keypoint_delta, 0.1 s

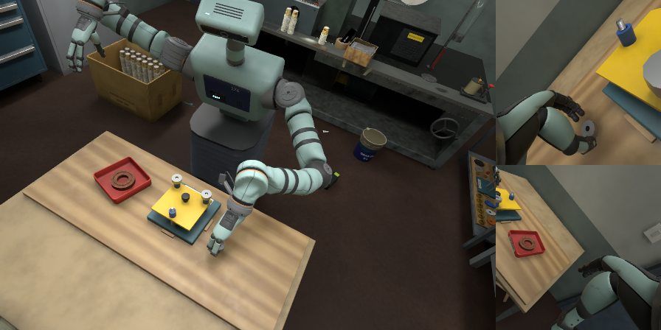R -378 475 757, 0 100 0, -36 0 -93, 81, tips 13 -10 103, 18 89 104, 3 90 105. L 36 694 339, 0 100 -1, 47 1 88, 36, tips 13 -15 104, 20 -63 105, 5 -63 105. Base. Camera 740, 12 74 66, 99 -16 0

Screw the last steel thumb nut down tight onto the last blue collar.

R500500500 L500513500498499499501500507t500500500i500500500m500500500 B500500500
